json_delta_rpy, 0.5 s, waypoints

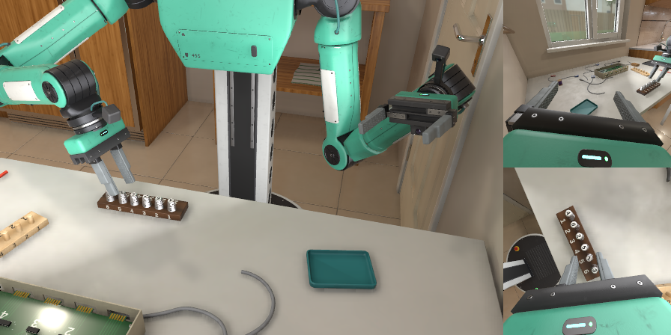R 524 -118 56, 12 37 -92, 96 -29 1, 35. L 466 380 202, 84 -54 -7, -54 -80 -25, 110. Camera 1175 265 584, -81 -15 -56, -19 98 1

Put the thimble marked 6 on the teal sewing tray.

{"right": {"position": {"x": 0.6, "y": 64.9, "z": 6.3}, "rotation": {"roll": -0.2, "pitch": 0.3, "yaw": 0.5}}, "left": {"position": {"x": 0.6, "y": 1.0, "z": -0.7}}}
